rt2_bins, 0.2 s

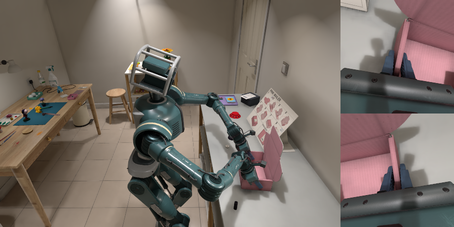R 564 -126 39, 57 2 -82, 3 -100 0, 15. L 560 90 39, 57 -5 -82, 2 -100 7, 16. Base. Camera 277 -982 935, -16 86 -49, 99 15 -5

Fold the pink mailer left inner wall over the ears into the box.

0 128 128 128 128 128 128 221 128 128 128 127 127 127 237 128 128 128
